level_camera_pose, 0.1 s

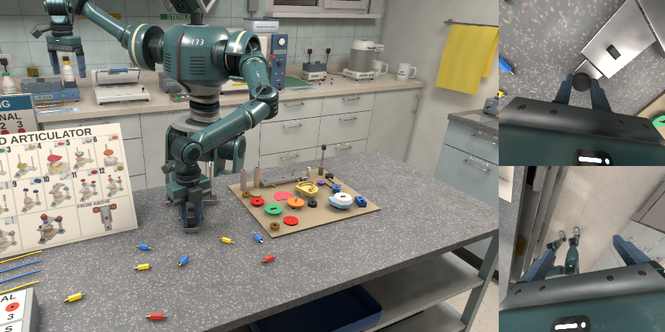R -612 259 1262, 0 100 0, -92 0 40, 110. L -144 568 842, 2 100 0, 79 -1 61, 32. Base. Camera 600, 1 43 90, 100 -3 0
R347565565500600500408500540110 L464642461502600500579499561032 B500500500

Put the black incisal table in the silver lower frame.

L464642460502600500579499561045
